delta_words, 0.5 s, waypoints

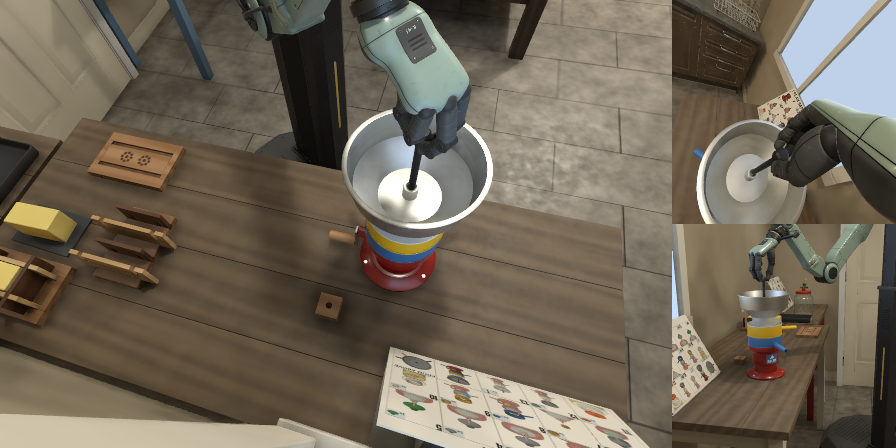R 91 420 355, 2 100 -2, 59 -3 -81, 17, tips 20 35 149, 31 72 150, 9 71 150, -13 51 68. Base. Camera 847, -6 88 46, 100 6 0

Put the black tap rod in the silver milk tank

R down 20 tipleft 1 close 15t501515496i499493498m499492497r500499500
